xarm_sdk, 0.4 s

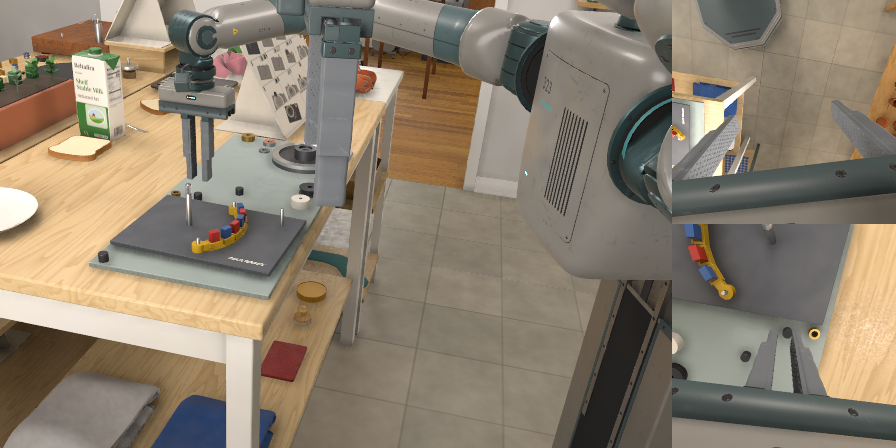R 629 -390 68, -1 1 -100, 95 -32 -1, 19. L 459 242 353, 0 0 -100, 0 100 0, 128. Base. Camera 514 784 565, -12 -88 -45, -99 9 7
right.set_servo_cartesian([628.5, -389.7, 67.8, -179.3, -0.1, 71.4])
right.set_gripper_position(124)
left.set_servo_cartesian([459.5, 241.8, 352.8, 180.0, -0.1, -179.9])
left.set_gripper_position(850)
base.move(0.0, 0.0, 0.0)

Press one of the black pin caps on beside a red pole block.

right.set_servo_cartesian([632.4, -394.2, 59.9, -179.7, 0.1, 69.6])
left.set_servo_cartesian([459.2, 242.2, 352.8, 180.0, -0.1, -179.9])
